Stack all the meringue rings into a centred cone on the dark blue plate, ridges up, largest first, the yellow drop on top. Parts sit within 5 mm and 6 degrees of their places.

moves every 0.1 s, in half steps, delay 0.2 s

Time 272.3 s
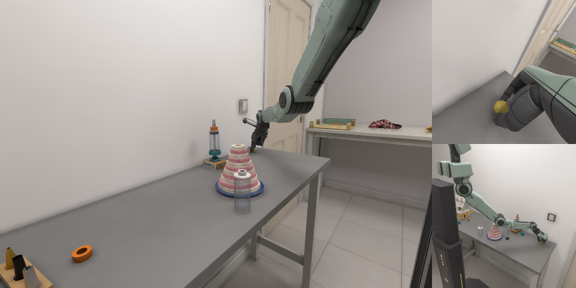C513 R552578553473596512536499593019t520527648i521577650m509553577r486551567e571504433

R498478493500498500500
R496472486500496500500
R493466474500492500500
R487462453500486500500
R483460439500480500500
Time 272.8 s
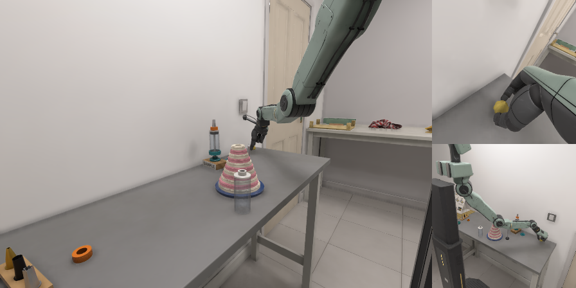C513 R552573551473596511535499594019t519527648i521577650m509554576r486551567e571507430

R479462428500476500500
R479464420499474502500
R476464413499472502500
R475462409499470502500
R474462406497468500500
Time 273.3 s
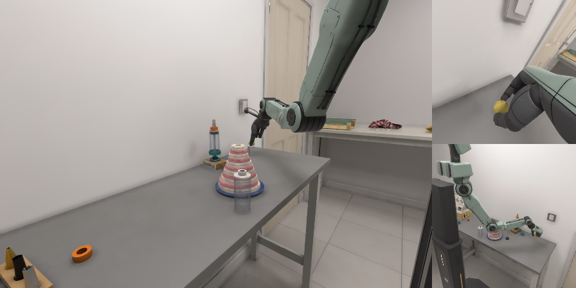C513 R548563536472596508519498598019t519527648i521577650m509554576r486551567e573519414

R474462406497468500500
R473462407499470502500
R473462407499470502500
R474464406497468500500
R473466404497468500500
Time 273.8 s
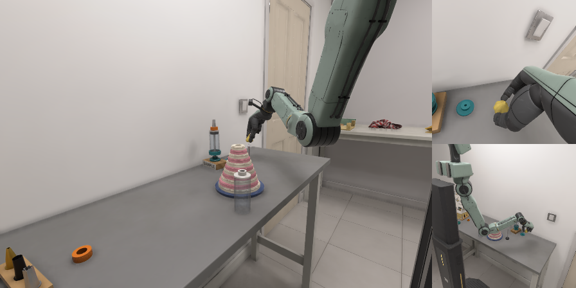C513 R540551507471596499489497599019t519527648i521577650m509554576r486551567e575526397

R473468404496468502500
R473470404496468502500
R473472404497470500500
R474474403497470500500
R473474402497468500500
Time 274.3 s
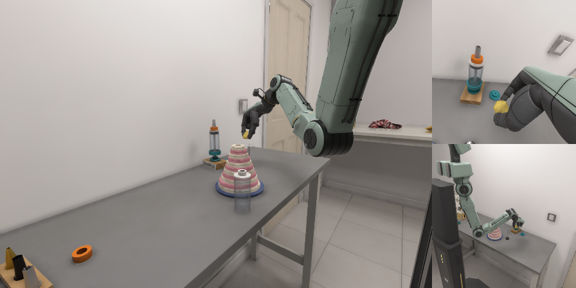C513 R533541480473596491460498592019t519527648i521577650m509554576r486551567e576530385

R471476403497468500500
R471478403497468500500
R474478403497468500500
R474480403496468502500
R475484409496470502500
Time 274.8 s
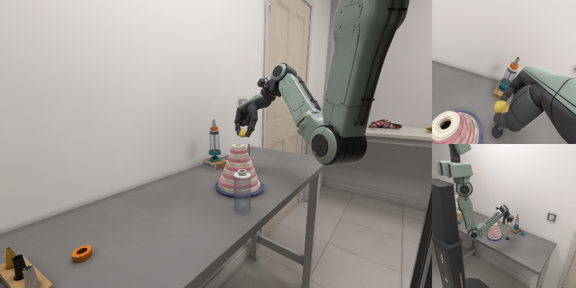C513 R526535455477596484438498579019t519527648i521577650m509554576r486551567e577532374

R477492424499474502500t502508499
R483504442499480502500
R490514465497488500500
R494516485497494500500
R497510495
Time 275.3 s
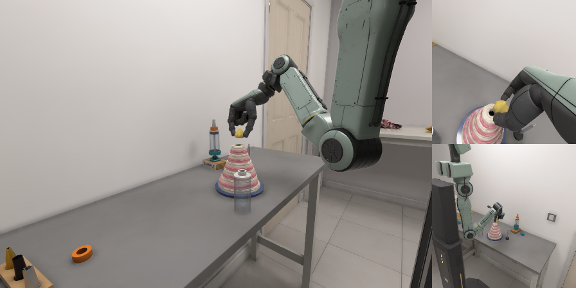C513 R520531430482596478419498558019t520527649i521577650m509554576r486551567e579532365

hold
hold
R502508501
R502514501
R502516501
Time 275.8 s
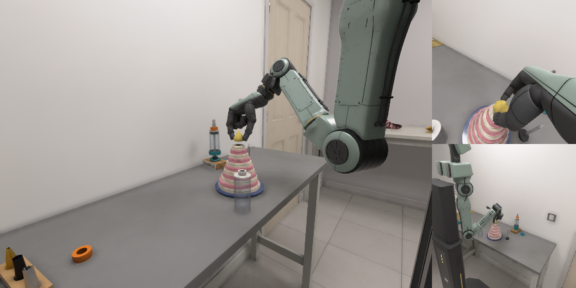C513 R519534428482596476417499556019t521527649i521577650m509554576r486551567e580532363

R500514500
R500510500
R500506500
hold
hold
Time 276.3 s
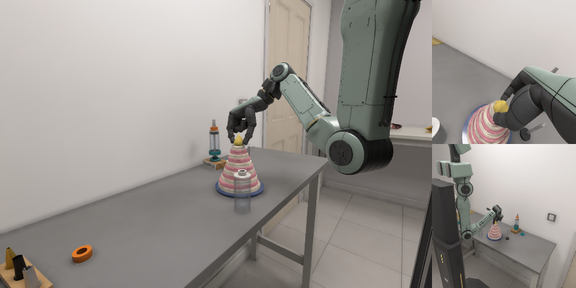C513 R519537428482595476417499556019t521527649i521577650m509554576r486551567e580532361

Rt500506499i501494498
Rt500502500i500498500
Rt500499500i500501500
hold
Rt500499500i500501500
Rt500499500i500501500
Rt500497500i499503500
Rt500493500i499508500m500499504r500499504
Rt499491500i499512500m500499508r500499506
Rt499490500i499513500m500498509r501499506
Rt499495500m499500507r501499507
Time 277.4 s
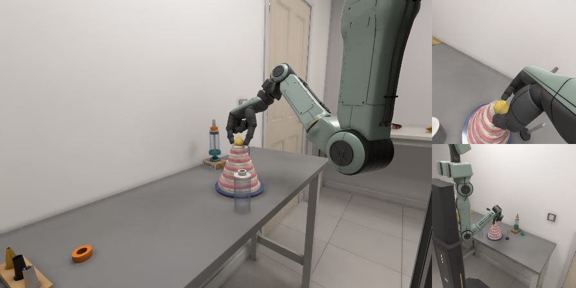C513 R519538428482595476417499556026t520523649i520582650m509553577r486551568e580532360

Rt500499500m499500505r500499506
Rt500502500m500501504r500499505
Rr500499503
R500498500t500502500
R500488500
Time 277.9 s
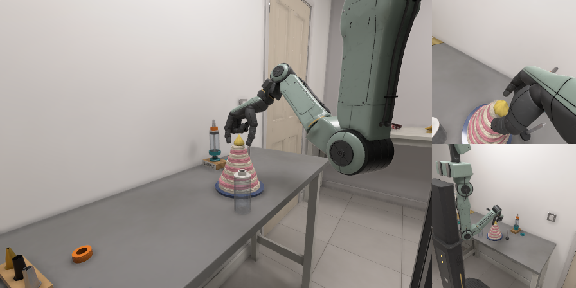C513 R519538428482595476417499556039t520515649i519595650m508552588r486549578e580532360

R500476500
R500462500
R497452500
R487456500501500498500
R475466502503500497500
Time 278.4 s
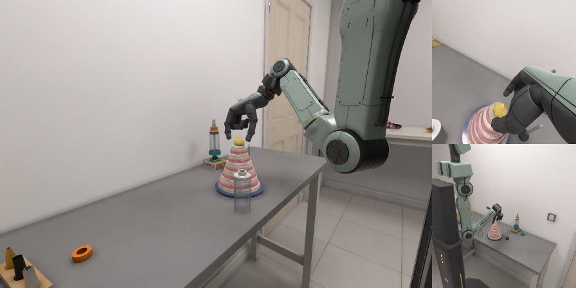C513 R519532428482596476417498556038t520517649i519595650m508553589r487548580e579532364

R456476503504498495500
R441480503507498495500
R425484503508498494500
R415488502508500494500
R421496502509500495500
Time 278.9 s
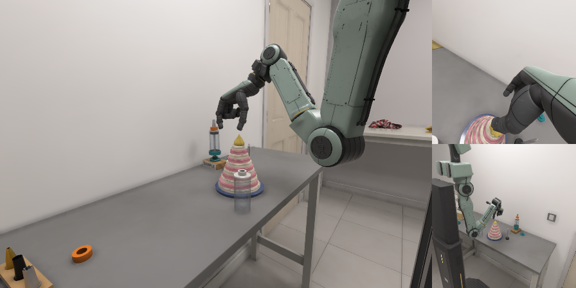C513 R510524428486597480417499556038t520517649i519595650m508553589r487548580e574531374

R433502502508500496500
R455502501505502497500
R472500500504502498500
R486500501
hold
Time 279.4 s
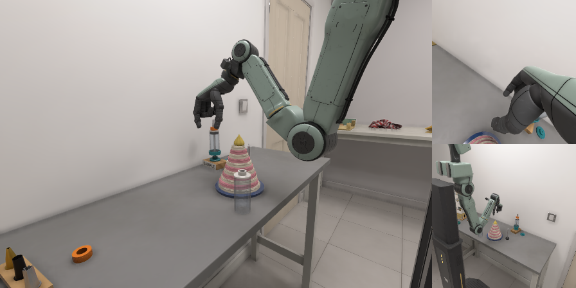C513 R491523429492599487417501556038t520517649i519595650m508553589r487548580e563529381

hold
hold
hold
hold
hold
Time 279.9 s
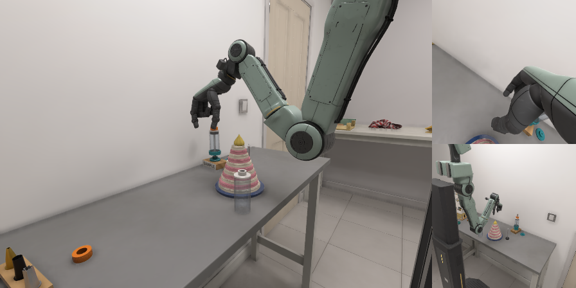C513 R489523429492599488417500556038t520517649i519595650m508553589r487548580e562529381

hold
hold
hold
hold
hold
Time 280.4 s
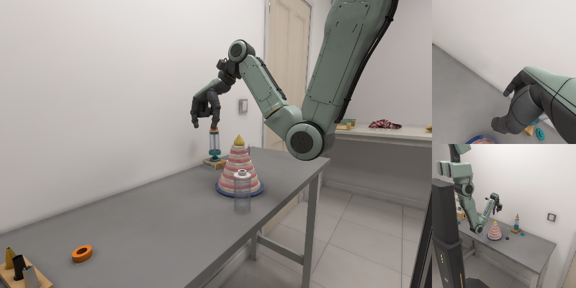C513 R489523429492599488417500556038t520517649i519595650m508553589r487548580e562529381

hold
hold
hold
hold
hold
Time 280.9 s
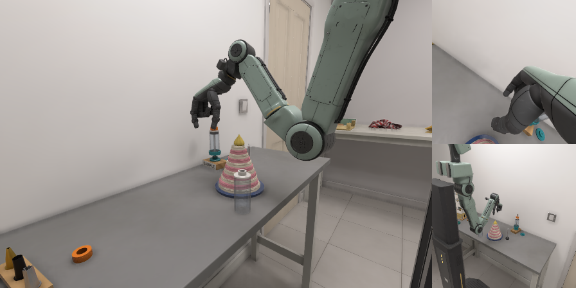C513 R489523429492599488417500556038t520517649i519595650m508553589r487548580e562529381

done
